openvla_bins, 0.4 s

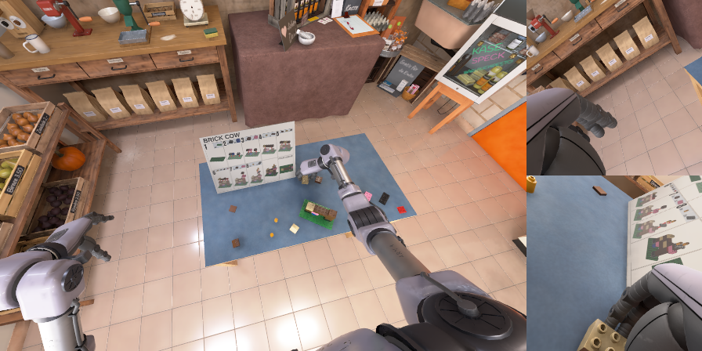R 218 16 923, 0 47 88, -100 -3 2, 26, tips 15 24 124, 22 65 125, 5 65 125, -11 40 64, -27 38 58. L -457 180 510, 0 47 88, 39 81 -43, 96, tips 15 12 123, 26 -105 124, 5 -106 125, -16 -106 122, -40 -102 103. Base. Head -23 62. Camera 842, 0 -47 -88

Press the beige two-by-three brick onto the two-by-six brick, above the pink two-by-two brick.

132 113 107 128 139 149 28 129 132 127 128 126 127 128 125 127 128 128 125 128 128 127 128 128 128 128 128 128 255 128 128 128 128 128 128 128 128 128 128 128 128 128 128 128 128 128 128 128 128
